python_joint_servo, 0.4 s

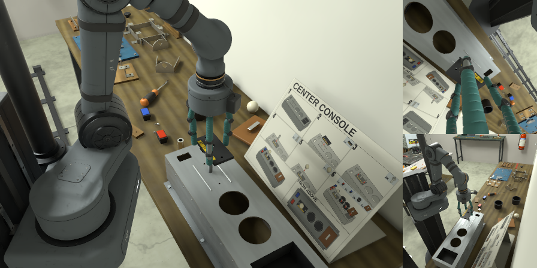R joints -77 54 4 132 -13 52 69, 320 246 206, 0 1 -100, -87 -49 -1, 79. Torso joints 842. Base. Camera 323 -428 831, -3 76 -65, 100 3 -1
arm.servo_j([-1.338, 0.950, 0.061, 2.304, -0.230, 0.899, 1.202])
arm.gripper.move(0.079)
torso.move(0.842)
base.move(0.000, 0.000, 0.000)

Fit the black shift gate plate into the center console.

arm.servo_j([-1.344, 0.952, 0.071, 2.320, -0.221, 0.869, 1.211])
arm.gripper.move(0.073)
